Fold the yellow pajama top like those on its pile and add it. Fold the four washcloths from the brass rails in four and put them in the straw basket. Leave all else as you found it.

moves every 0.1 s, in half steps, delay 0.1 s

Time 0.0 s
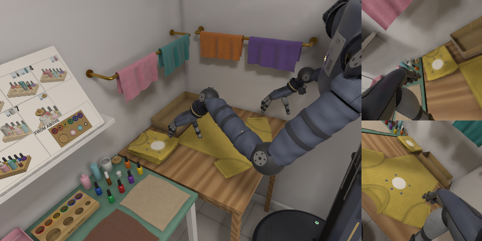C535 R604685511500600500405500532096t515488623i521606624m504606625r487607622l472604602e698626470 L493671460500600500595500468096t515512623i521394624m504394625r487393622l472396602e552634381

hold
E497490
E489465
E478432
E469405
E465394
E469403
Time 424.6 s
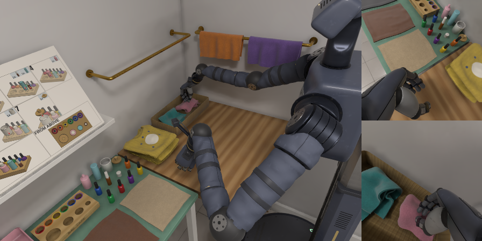C535 R495702582500599488417507555010t515536623i521560624m504561625r487562622l472564609e581650530 L491687444506568573563440550032t515477624i521430625m504430625r487430622l472427609e519659346

R503512501t500497501i500502501m500501500r500502500l500501500
R504512498t499493502
R504512498m500503501
R504512498
R505514497
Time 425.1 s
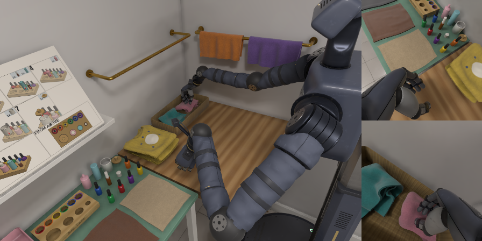C535 R496705582500599488417507555014t515532624i521561625m504562625r487562622l472564609e582651530 L491687444506568573563440550032t515477624i521430625m504430625r487430622l472427609e519659346

R505514496
R505512496
R505512497
R505514497
R505514497i501501500m500501501
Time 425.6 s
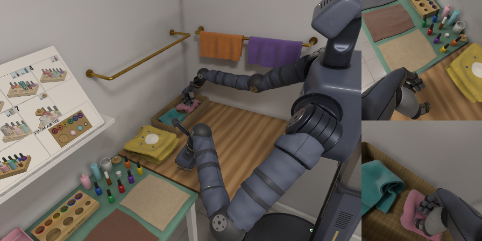C535 R497708581500599488417507556014t515532624i521561625m504561625r487562622l472564609e583654529 L491687444506568573563440550032t515477624i521430625m504430625r487430622l472427609e519659346

R506514495
R508516494
R508516494
R509516496
R509518496
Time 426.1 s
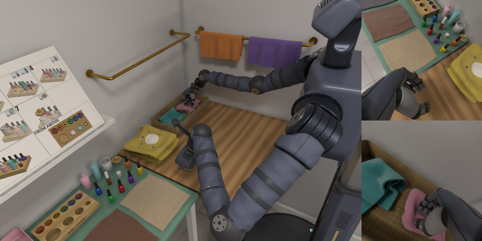C535 R498710580499599489417506555015t515532624i521562625m504562625r488563622l472564609e585656529 L491687444506568573563440550032t515477624i521430625m504430625r487430622l472427609e519659346

R509518496
Rr500500499
hold
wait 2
R505514497r500500501
R505510497i499500500
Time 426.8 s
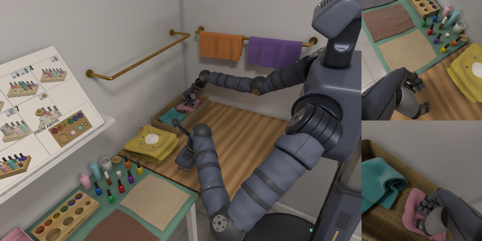C535 R499710580499599489417505555015t515532624i521562625m504562625r488563621l472564609e586657529 L491687444506568573563440550032t515477624i521430625m504430625r487430622l472427609e519659346

R504504498
R502500499
R502494499
R500490500
R501488502i501500500r499499500
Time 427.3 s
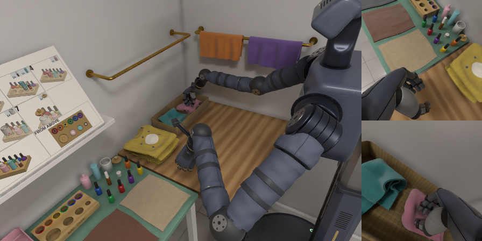C535 R499708580500599488417506555015t515532624i520562625m504562626r488563622l472564609e586657529 L491687444506568573563440550032t515477624i521430625m504430625r487430622l472427609e519659346

R499486503
R498486501
R500490500
R500496500m500500499
Rr501500500
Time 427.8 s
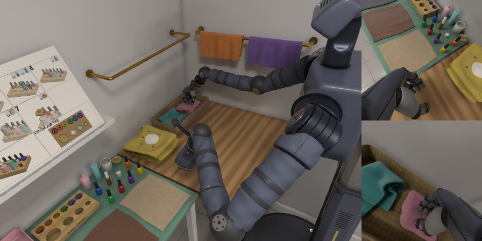C535 R499705580500599488417507556015t515532624i521562625m504562626r487562622l472564609e586656529 L491687444506568573563440550032t515477624i521430625m504430625r487430622l472427609e519659346

hold
hold
R498498501t500491500i500509500m500509500r500510500l500510500
R496496502501500502500t500483500i500517500m500516500r500518500l499514501
R495494503502500504500t500482500i500518500m500517500r500515500l499517500
R495496503504500505500r500511500l501511499
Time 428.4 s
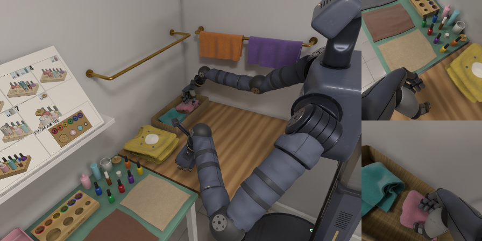C535 R498705580499599488417506556039t515520624i521574625m504574625r488575622l471576610e586656529 L491687444506568573563440550032t515477624i521430625m504430625r487430622l472427609e519659346

R495496503504500505500
R492498502504500505500
R492498502504500505500l500501500
R492500502504500503500
R493502503
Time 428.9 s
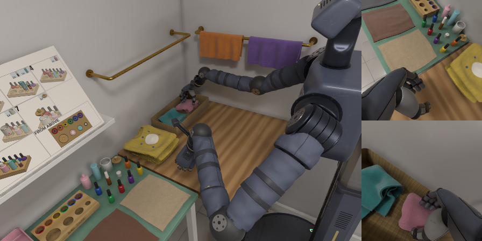C535 R496704581496600492417501556055t515512624i521582625m504581625r488582622l473584609e586657529 L491687444506568573563440550032t515477624i521430625m504430625r487430622l472427609e519659346

R493506503
R496510502
R497510499
R500510500
R500510500
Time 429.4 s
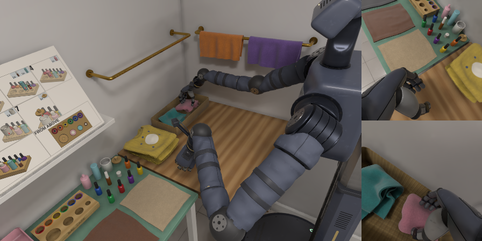C535 R495706581495600492417500556055t515511624i521582625m504581625r488582622l472585609e584655529 L491687444506568573563440550032t515477624i521430625m504430625r487430622l472427609e519659346

R500510500
R500508500
R500510500
R500512500
R500510500
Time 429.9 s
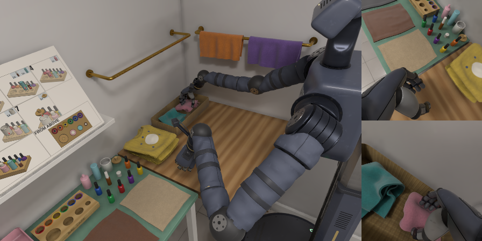C535 R495709582495600492417500556055t515512624i521582625m504581625r488582622l472585609e584655528 L491687444506568573563440550032t515477624i521430625m504430625r487430622l472427609e519659346

R500510500
R500512500m500501501
R500512500
R500510500
R499510498
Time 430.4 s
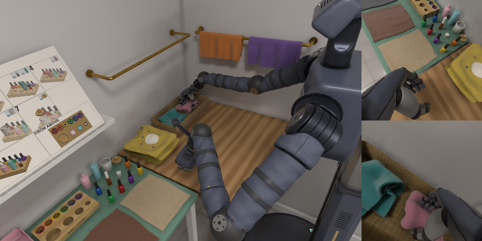C535 R495711582495600493417500556055t515512624i521582625m504581625r488582622l472585609e583655528 L491686444506568573563440550032t515477624i521430625m504430625r487430622l472427609e519659346

Ri499500500
R502510499m500502500
Rm500503501
R502508499499500498500i500501501
hold
hold
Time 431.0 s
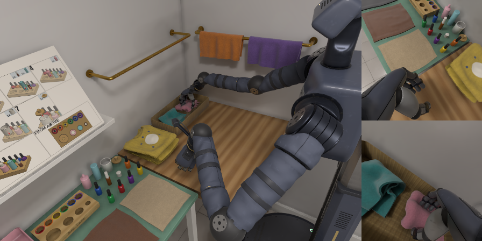C535 R495711582494600493417499556055t515512624i520582625m504581625r488582622l472585609e583655528 L491687444506568573563440550032t515477624i521430625m504430625r487430622l472427609e519659346

hold
Ri501500500
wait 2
Rt500502500i500499499m500500501r500498500l500498500
Rt500505500i500495500m500495500r500495500l500495500
Rt500505500i500495500m500495500l500495500
Rt500505500i500495500m500494500r500495500l500495500
Rt500504500i500495500m500495500r500495500l500495500
Rt500504500i500495500m500495500r500495500l500495500
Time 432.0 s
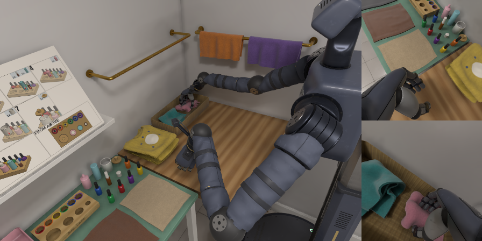C535 R494711582494600493417499556046t515516624i521578626m504577625r488578622l472579609e583655528 L491687444506568573563440550032t515477624i521430625m504430625r487430622l472427609e519659346

Rt500504500i500495500m500495500r500495500l500495500
Rt500504500i500494500m500495500r500495500l500495500
Rt500504500i500494500m500495500r500495500l500495500
Rt500505500i500494500m500495500r500495500l500495500
Rt500505500i500493500m500495500r500494500l500495500
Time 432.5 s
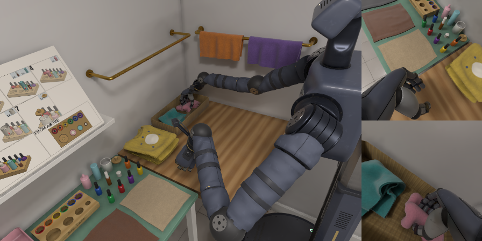C535 R494711582494600493417499556035t515521625i521571626m504570626r488570622l472570609e583655528 L491687444506568573563440550032t515477624i521430625m504430625r487430622l472427609e519659346

Rt500506500i500493500m500494500r500494500l500495500
Rt500506499i500492499m500494499r500494500l500495500
Rt500504499i500491499m500494499r500494499l500495500
Rt500502499i500495499m500494499r500493499l500495500
Ri500497499m500494500r500494499l500495500
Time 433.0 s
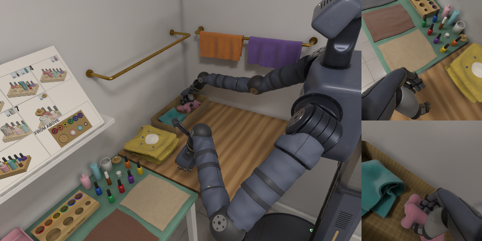C535 R494711582494600493417499556029t515521625i521565626m504565626r488562622l472561609e583655528 L491687444506568573563440550032t515477624i521430625m504430625r487430622l472427609e519659346

Rm500494500r500494500l500495500
Rt500503500m500494500r500495500l500495500
Rt501514498i500493498m500496498r500497500l500501500
Rt502531491i499484495m500492496r500498499l501502500
Rt504545482i499477491m501488494r500498499
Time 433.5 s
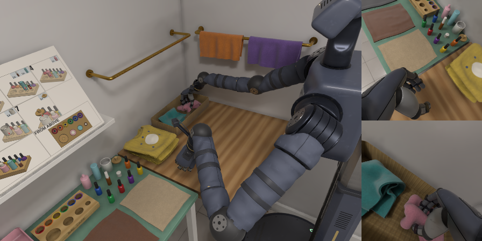C535 R494711582495600493417499556027t515520625i521563625m504561626r487557622l472556609e583655528 L491687444506568573563440550032t515477624i521430625m504430625r487430622l472427609e519659346

Rt504542481i499477491m501487495r500497499l500499500
R502508499t505539482i499478491m501487495l500498500
Rt504539481m500486494r500495499l500497500
Rt504540480i498477490m500485494r500494499l500497500
Rt505541480l500497500
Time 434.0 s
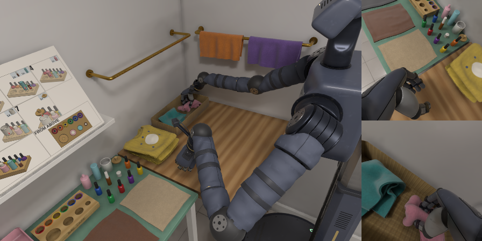C535 R495711582495600493417499556014t515530623i520558625m504559625r487556622l473556609e583655528 L491687444506568573563440550032t515477624i521430625m504430625r487430622l472427609e519659346

Ri500476490m501484494r502492497
Rt506542480l500498500
Rt506543479i500475489m502484493l500498500
Rl500498500
Rt505544478i499475488m503484493l500498500
Ri498475488
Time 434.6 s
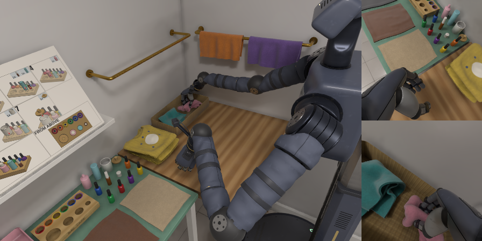C535 R494711582495600493417499555013t516529624i521556626m503557626r488553622l472551609e583655528 L491687444506568573563440550032t515477624i521430625m504430625r487430622l472427609e519659346

hold
Rt505545478
Ri497475488m499484492l500499500
hold
Ri497474488m501483493
Rt505546478m504484493
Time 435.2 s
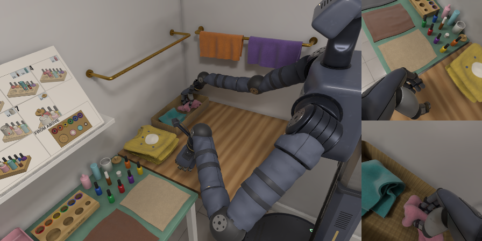C535 R495711582495600493417499556012t516529624i522556626m502556626r488553622l472549609e583655528 L491687444506568573563440550032t515477624i521430625m504430625r487430622l472427609e519659346

Rt505546477i497473487
Rt505547477m502483492
hold
hold
Ri496473487
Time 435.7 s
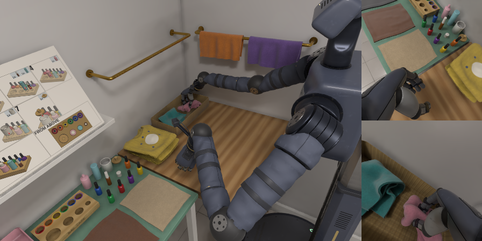C535 R495711582495600493417499556012t519528625i523555626m509554626r488551621l472549609e583655528 L491686444506568573563440550032t515477624i521430625m504430625r487430622l472427609e519659346

Rt502548476
R501506497500500500500
R502496495502500499500
R502484495504500500500
R500472496505500502500
R497462495508502503500
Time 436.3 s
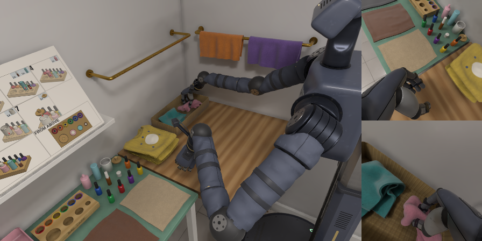C535 R495709581495600495417498555012t519528625i522555627m509554627r488551621l472549609e585657528 L491687444506568573562440550032t515477624i521430625m504430625r487430622l472427609e519659346

R497454495510502502500
R498454492509500505500
R497452490508500507500i496472487
R498456486508500507500
R497456484508500507500t502548476i496472486m496483491
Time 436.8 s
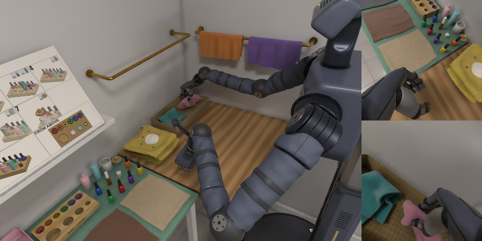C535 R494699580491600502417491556012t519528625i522556627m509555627r488551621l472549609e589661527 L491687444506568573563440550032t515477624i521430625m504430625r487430622l472427609e519659346

R497456479508500507500i496472486m496482491
R497458475508500507500i496471486
R497460475508500507500t503548475
R499466474508500507500m501481490e513510498
R499472479505500506500t503549475
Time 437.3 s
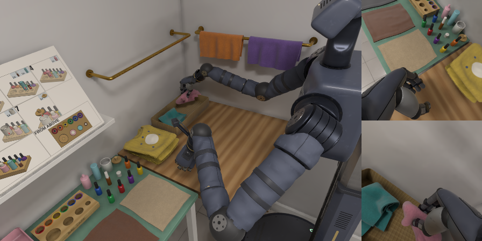C535 R493687575484598510418481555012t518529625i522556627m504555628r488551621l472549609e592665526 L491687444506568573563440550032t515477624i521430625m504430625r487430622l472427609e519659346

R499480485504500505500
R497488490
Ri496470485
hold
hold
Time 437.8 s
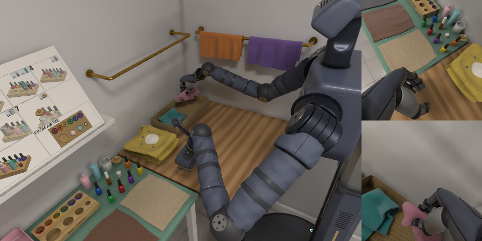C535 R492682571480597514419476554011t518529625i522556627m504555628r488551621l472549609e593666526 L491687444506568573563440550032t515477624i521430625m504430625r487430622l472427609e519659346

hold
R502500499
R500498487500496500500
R497496461499484498500
R496494427498468496500
R501494391497454495500
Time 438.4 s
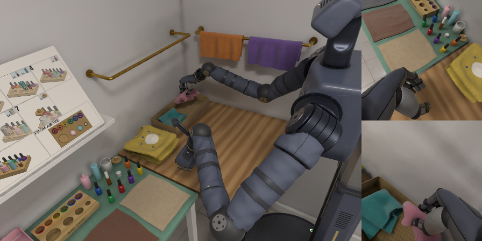C535 R492681565480597512415477547011t518529625i522556627m504555628r488551621l472549609e594666525 L491687444506568573563440550032t515477624i521430625m504430625r487430622l472427609e519659346

R510494358498438492500e524512504
R522492332498426492500t502548475m502481490
R541494316498416492500
R560494310497410495500
R577492319498410496500t499548475
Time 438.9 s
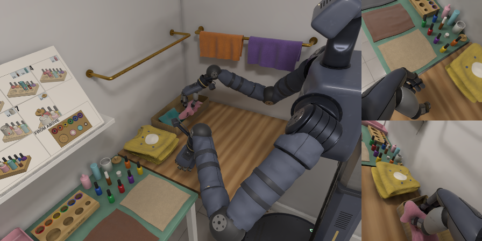C535 R496680528482598501402483495010t523530625i522556627m503552627r488549620l472549609e600670525 L491687444506568573563440550032t515477624i521430625m504430625r487430622l472427609e519659346

R584492338497416499500t498548475i496469485
R581492368497428499500r500499500
R570494405497444499500
R546496443497464499500
R521500474t495547475m502485492r500499500
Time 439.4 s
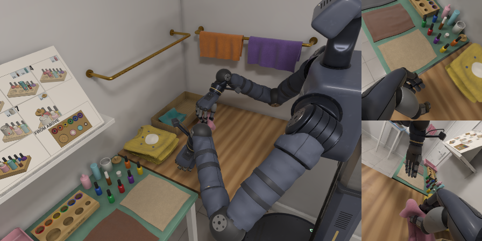C535 R518678488487599489429483432006t528532625i521557627m503550626r488547620l472549609e606673525 L491687444506568573563440550032t515477624i521430625m504430625r487430622l472427609e519659346

R505500493497496499500
hold
Rm501485491r500499500
R500500500499500498500
hold
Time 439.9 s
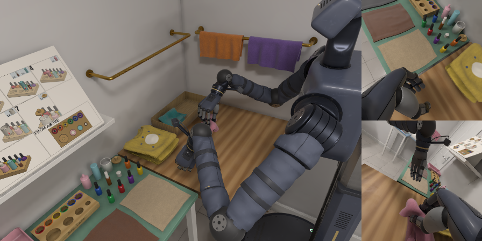C535 R519678486488598488431482429006t529532625i521557627m504549627r488546620l472549609e607673525 L491687444506568573563440550032t515477624i521430625m504430625r487430622l472427609e519659346

Rr500499500
hold
R498502501
R497508504r500499499
R497516504502500499500
R495524503r500499500
R493530503503500496500
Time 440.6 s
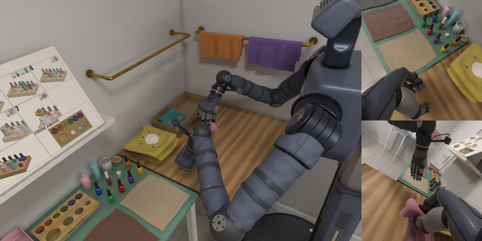C535 R519679487488599488431483429006t529532625i521557627m504549627r488544619l472549609e607674524 L491687444506568573563440550032t515477624i521430625m504430625r487430622l472427609e519659346

R495536503
R495538503504500498500r500499500
R496540502504500498500
R498540501503500496500
R500540500503500496500r500499500
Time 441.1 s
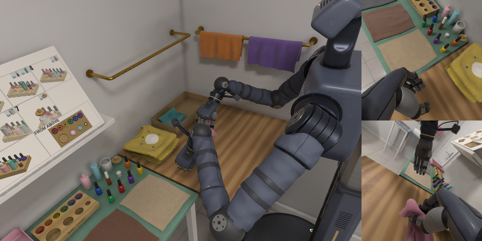C535 R517689487490599490431486429006t529532625i521556627m504549626r488543619l472549609e608675523 L491687444506568573563440550032t515477624i521430625m504430625r487430622l472427609e519659346

R498538501503500496500i497468485
R498538501
R502538499503500496500
R504540498502500495500t494548475
R505538497499500494500
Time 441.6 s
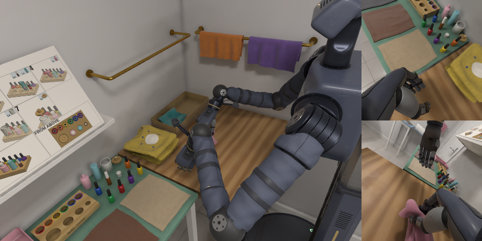C535 R517699488493599492431489429006t528531625i521556627m504548626r488543619l472549609e610677521 L491687444506568573563440550032t515477624i521430625m504430625r487430622l472427609e519659346

R506534495499500494500
R508528494499500494500
R506522495
R505514496499500498500
hold
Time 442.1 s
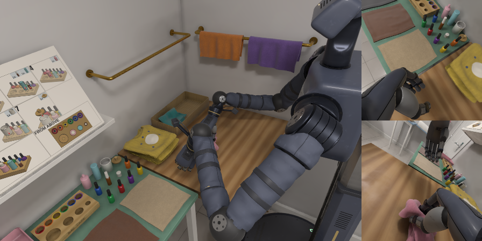C535 R519708487498600492430493429006t528531625i521556627m504548626r488543619l472549609e611678520 L491687444506568573563440550032t515477624i521430625m504430625r487430622l472427609e519659346

hold
hold
Rt494546477i497472487m501489493r500502500l500502500
Rt490525491i500493497m500506499r498513503l496512503
Rt487492499i500519500m499526501r497536504l496530503
Rt486474500i499533499m499534500r499542502l502531500
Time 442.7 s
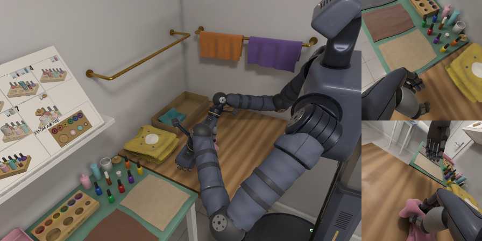C535 R519709486498600491430493429008t529531625i522558628m505551626r488547620l471553610e611678519 L491687444506568573563440550032t515477624i521430625m504430625r487430622l472427609e519659346

Rt487469499i499525497m500528498l504524497
Rt493475497i499518496m501519497r502513498l502514497
Rt499493499i500505499m500508499r501504499l501508498
Rt501501500i500501500m500502500
Rt502504501l501502499
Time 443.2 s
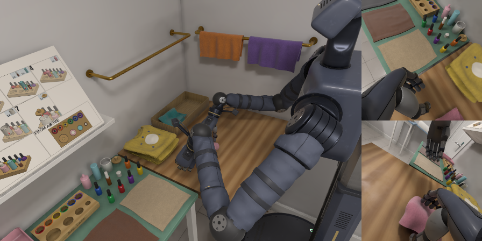C535 R519709486499600491430493429075t513500623i520591625m504590625r487589622l472590609e611678519 L491687444506568573563440550032t515477624i521430625m504430625r487430622l472427609e519659346

R500498500r500501500
hold
R500496500
R500496500
R500496500
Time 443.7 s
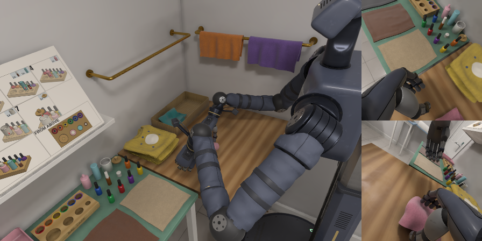C535 R519708486499600491430493429071t515504624i521590625m504589625r487590622l473592608e611678519 L491687444506568573563440550032t515477624i521430625m504430625r487430622l472427609e519659346

R500496500
hold
R500496500
hold
R500496500
